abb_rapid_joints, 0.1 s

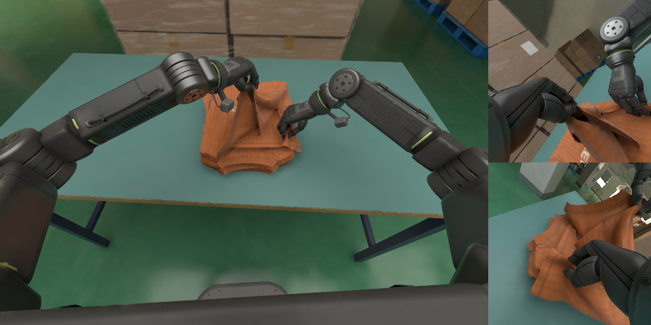R joints 58 44 -59 84 98 -69 -53, 546 -162 77, 0 5 -100, 15 99 5, 0, tips 15 41 100, 18 52 106, 4 51 106, -10 44 102, -23 45 92. L joints 70 30 -69 102 44 -42 33, 587 -46 217, 35 -36 -87, -61 62 -50, 0, tips 15 -41 102, 19 -50 107, 5 -44 105, -11 -40 103, -23 -41 92. Torso joints 692. Base. Head -3 55. Camera 127 -5 551, 57 -3 -82, -5 -100 0
T_ROB_R: MoveAbsJ [58.0,43.7,-59.0,83.9,97.8,-68.7,-53.0], vmax, fine, tool0;
T_ROB_R: g_MoveTo 0.0;
T_ROB_R: Set_thumb [14.6,41.3,100.3];
T_ROB_R: Set_index [18.4,52.0,106.0];
T_ROB_R: Set_middle [3.8,50.9,106.0];
T_ROB_R: Set_ring [-10.4,43.8,102.4];
T_ROB_R: Set_little [-22.9,45.1,92.2];
T_ROB_L: MoveAbsJ [69.7,29.7,-69.4,101.9,43.7,-42.0,32.8], vmax, fine, tool0;
T_ROB_L: g_MoveTo 0.0;
T_ROB_L: Set_thumb [15.5,-41.3,101.6];
T_ROB_L: Set_index [18.8,-49.9,106.7];
T_ROB_L: Set_middle [5.3,-43.6,104.7];
T_ROB_L: Set_ring [-10.7,-39.7,102.6];
T_ROB_L: Set_little [-23.4,-40.7,91.9];
Set_torso [691.6];
Set_base [0.0,0.0,0.0];
Set_head [-3.0,55.1];

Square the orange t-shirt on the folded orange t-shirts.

T_ROB_R: MoveAbsJ [57.7,43.9,-57.3,84.4,100.1,-68.3,-53.4], vmax, fine, tool0;
T_ROB_R: Set_thumb [17.4,64.2,86.0];
T_ROB_R: Set_index [16.3,28.7,95.7];
T_ROB_R: Set_middle [4.1,38.9,100.4];
T_ROB_R: Set_ring [-10.0,43.4,102.0];
T_ROB_R: Set_little [-22.9,45.0,92.2];
T_ROB_L: MoveAbsJ [69.8,29.7,-69.4,102.0,43.7,-42.1,32.8], vmax, fine, tool0;
T_ROB_L: Set_thumb [17.5,-67.8,84.0];
T_ROB_L: Set_index [16.1,-24.8,94.6];
T_ROB_L: Set_middle [3.8,-35.7,100.2];
T_ROB_L: Set_ring [-10.7,-40.2,102.4];
T_ROB_L: Set_little [-23.3,-40.6,91.9];
Set_base [0.1,0.0,0.0];
Set_head [-3.0,55.0];
